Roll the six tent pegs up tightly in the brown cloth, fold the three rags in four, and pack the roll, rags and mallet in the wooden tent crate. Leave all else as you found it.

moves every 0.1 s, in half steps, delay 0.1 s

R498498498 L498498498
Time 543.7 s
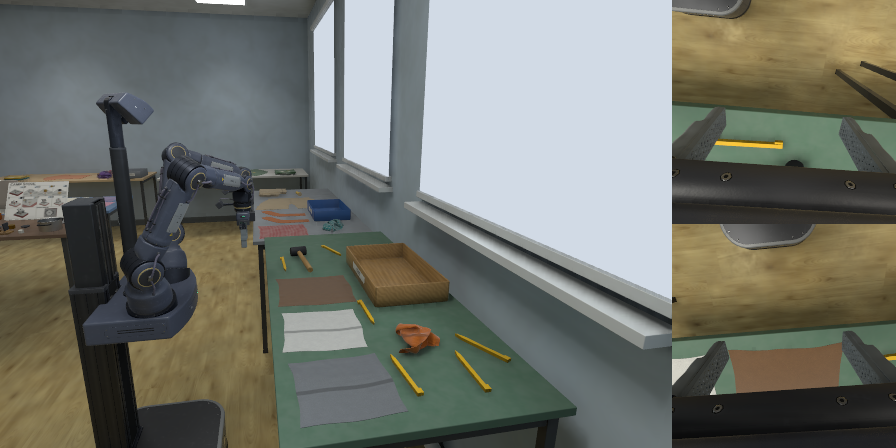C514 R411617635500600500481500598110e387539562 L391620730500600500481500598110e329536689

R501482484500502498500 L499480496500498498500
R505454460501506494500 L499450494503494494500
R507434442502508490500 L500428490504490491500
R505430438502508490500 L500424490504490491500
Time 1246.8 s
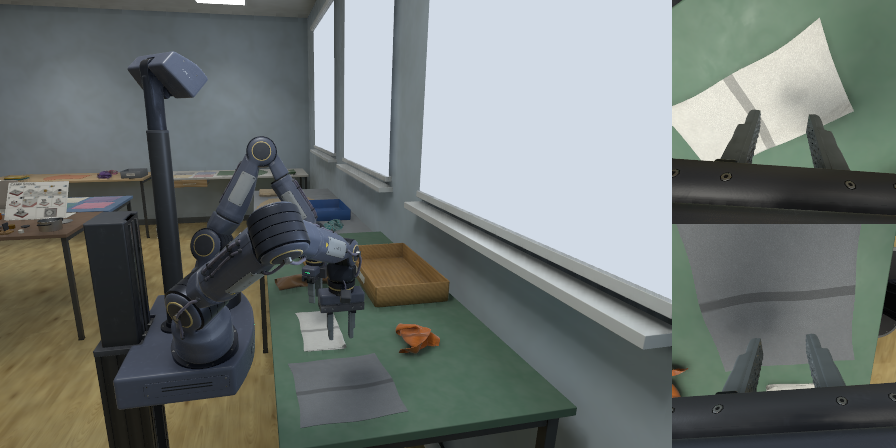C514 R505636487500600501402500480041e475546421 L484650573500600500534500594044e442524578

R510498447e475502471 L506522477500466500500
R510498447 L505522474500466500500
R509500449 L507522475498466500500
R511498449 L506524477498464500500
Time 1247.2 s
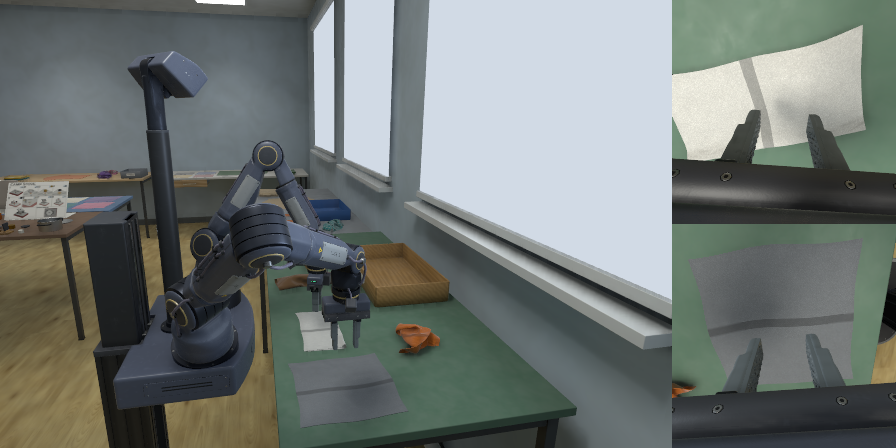C514 R508636475500600501402500480041e469546414 L485654568499600500508500600044e449527572

R512498447 L506524477500464498500
R512498447 L504526478500470498500
R510498447 L503544486500480500500
R509498453 L499556496
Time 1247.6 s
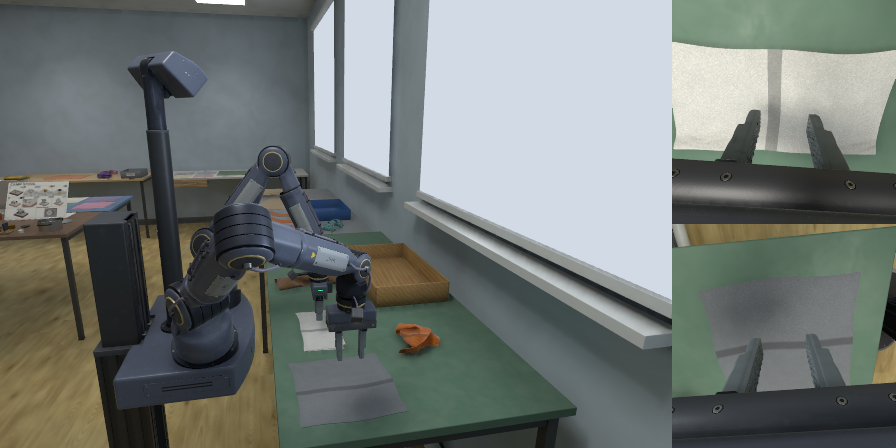C514 R510636464500600501402500480041e463545410 L487660563500600500483500599044e454530565

R505498470e490506488 L498540502
hold
hold
hold
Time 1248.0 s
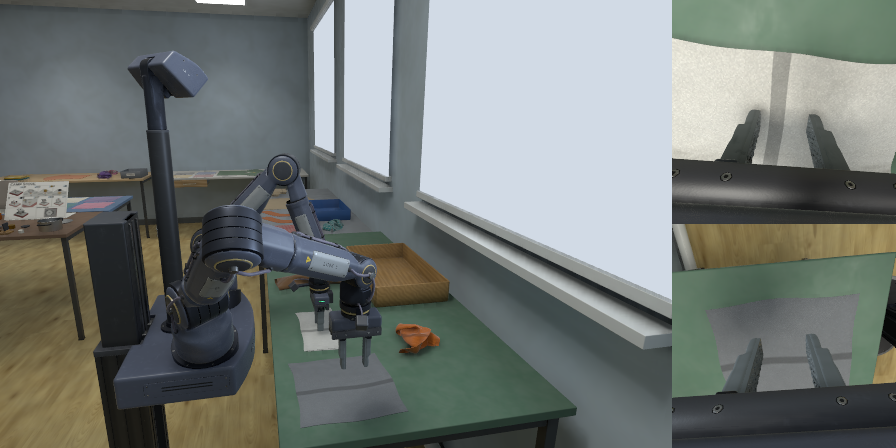C514 R512636457500600501402500480041e460545408 L487668562499600500480500598044e461536564

R498500502
hold
hold
R497500504 L497498504
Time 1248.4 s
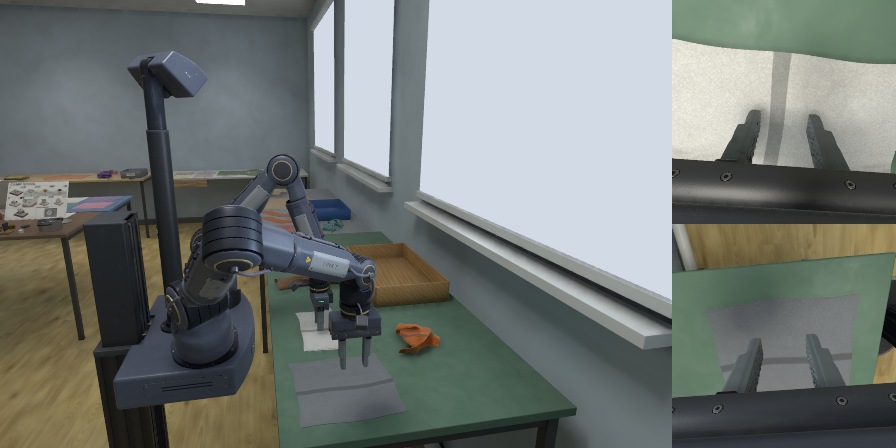C514 R512636457500600501402500480041e460545408 L487668562499600500480500598044e461536564

hold
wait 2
L498500500
L498502500
L498504500
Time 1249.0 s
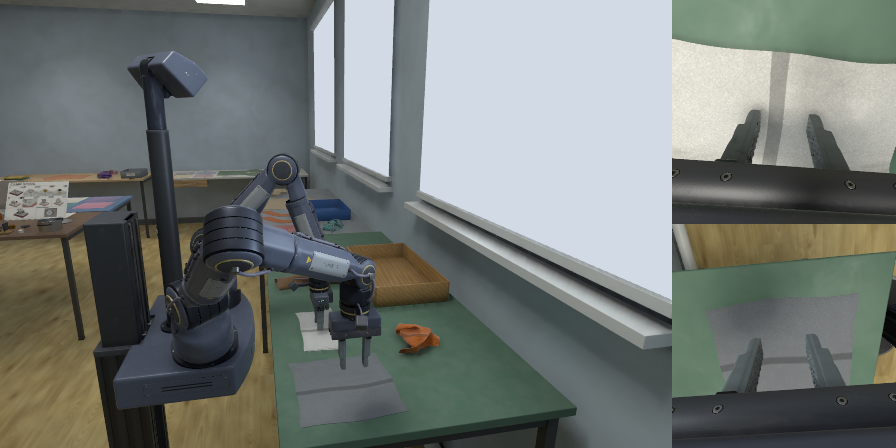C514 R512636458500600501402500480041e460545408 L487668562499600500480500598044e461536564

L500506502500502498500
L500506502
L498506502
L498506500
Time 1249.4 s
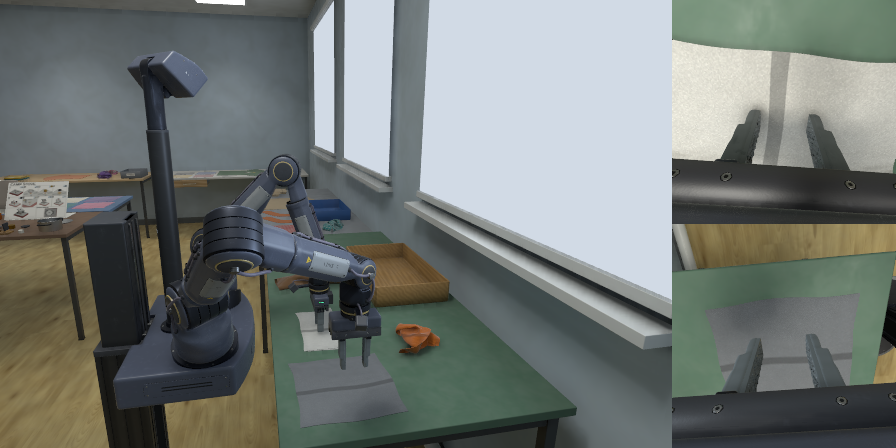C514 R512636458500600501402500480041e460545408 L487669562500600500481500598044e462536564

hold
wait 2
L498500502
L498502502
L498504502
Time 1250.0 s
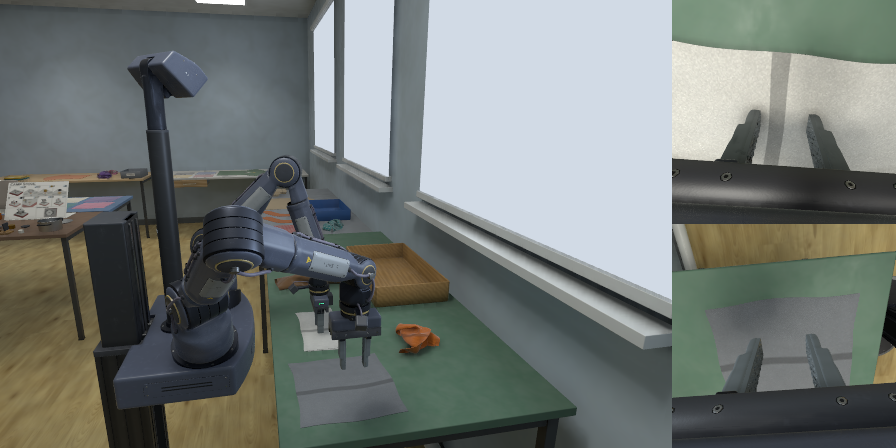C514 R512636458500600501402500480041e460545408 L487670562500600500481500598044e462537564

L498504502
L498504502500500500494
hold
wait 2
L498502502
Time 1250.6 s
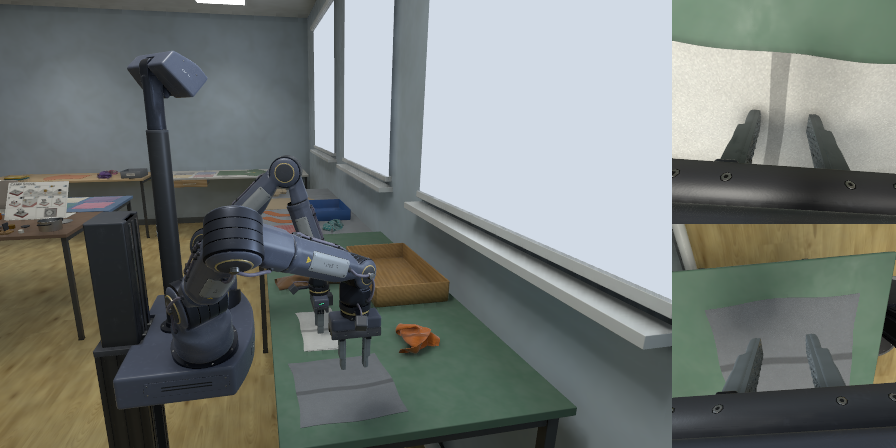C514 R512636458500600501402500480041e460545408 L487670562500600500481500598039e462537564

hold
L498504502500500500497
hold
hold
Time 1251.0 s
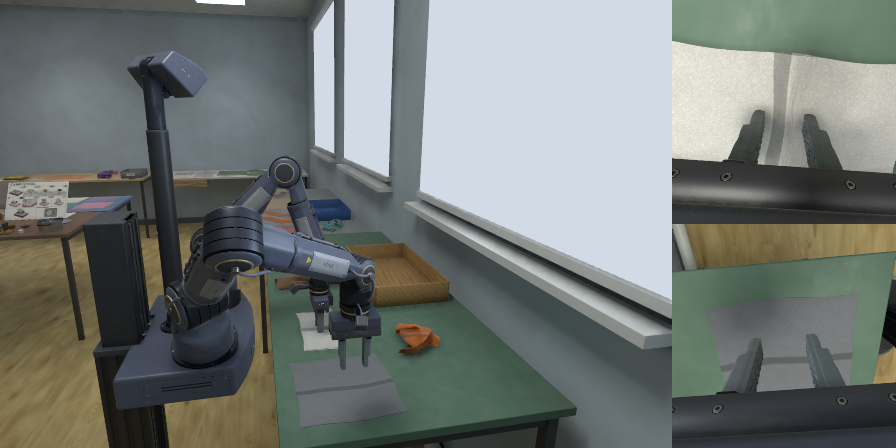C514 R512636458500600501402500480041e460545408 L487670562500600500481500598036e462537564

hold
L498502502500500500495
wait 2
L498504502
L498504502500500500495
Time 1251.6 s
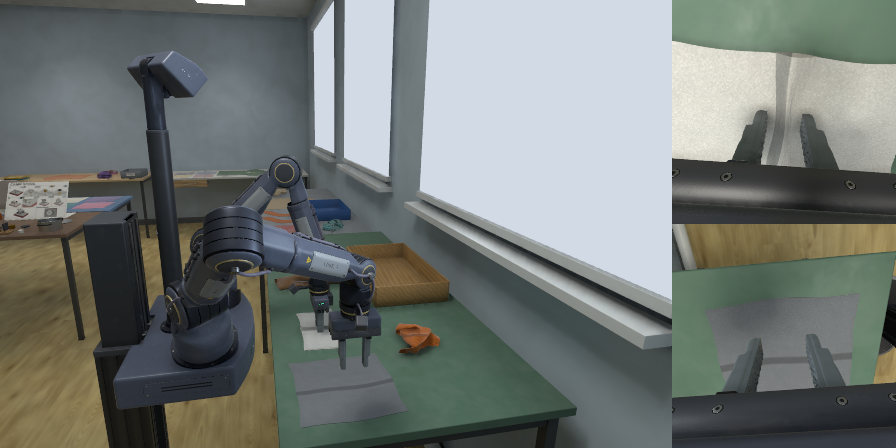C514 R512636458500600501402500480041e460545408 L487670562500600500481500598032e462537564

hold
hold
hold
L496502501500500500496
hold
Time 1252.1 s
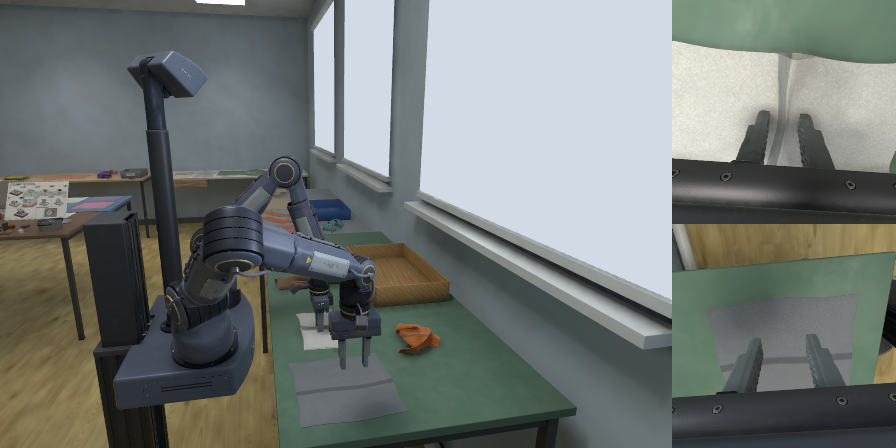C514 R512636458500600501402500480041e460545408 L487670562500600500481500598024e462537564

L498504502
hold
L496504501500500500495
hold
hold
